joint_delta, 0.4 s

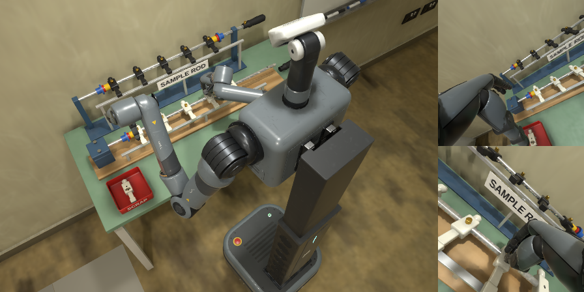R joints 16 13 -37 89 -8 -67 48, 586 -85 114, 0 -1 -100, 100 -6 1, 1, tips 17 38 123, 24 54 124, 6 57 124, -14 42 56. L joints 8 21 13 137 24 -109 8, 468 337 372, 0 0 -100, -100 0 0, 96, tips 17 13 122, 29 -106 123, 6 -107 125, -18 -107 121. Torso joints 833. Base. Camera -323 515 1390, 44 -30 -85, -63 -78 -4

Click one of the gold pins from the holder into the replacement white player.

R501500502500502500499505t500497500i500503500m500503500r500500500 L501500499499500500500500 B500500500
